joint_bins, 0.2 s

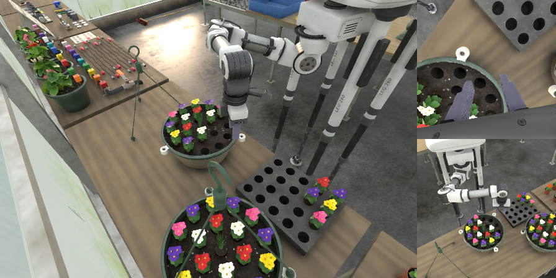R joints 30 106 -77 105 -71 99 -87, 662 193 1058, -1 0 -100, 26 97 -1, 42. Torso joints 633. Base. Camera 910 635 1557, -23 -64 -73, -92 39 -5

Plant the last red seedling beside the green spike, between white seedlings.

113 132 128 135 132 124 150 97 128 128 128 128
